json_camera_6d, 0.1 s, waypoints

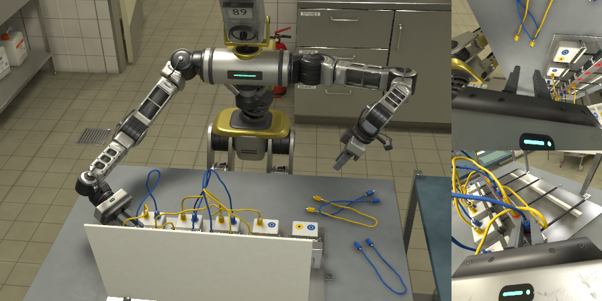R -262 227 1684, 76 61 -22, -58 47 -66, 15. L 345 37 1745, -42 65 64, -33 55 -77, 28. Base. Camera 1240, -4 -82 -57
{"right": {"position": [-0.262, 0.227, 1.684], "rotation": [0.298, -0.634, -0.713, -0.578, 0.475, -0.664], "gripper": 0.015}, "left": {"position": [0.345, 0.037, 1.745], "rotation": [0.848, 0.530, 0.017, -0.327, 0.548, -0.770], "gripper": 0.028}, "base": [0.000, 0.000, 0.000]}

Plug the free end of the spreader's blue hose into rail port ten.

{"right": {"position": [-0.262, 0.229, 1.684], "rotation": [0.305, -0.630, -0.714, -0.582, 0.470, -0.664], "gripper": 0.000}, "left": {"position": [0.345, 0.037, 1.744], "rotation": [0.846, 0.533, 0.009, -0.334, 0.543, -0.771], "gripper": 0.028}, "base": [-0.001, 0.000, 0.000]}
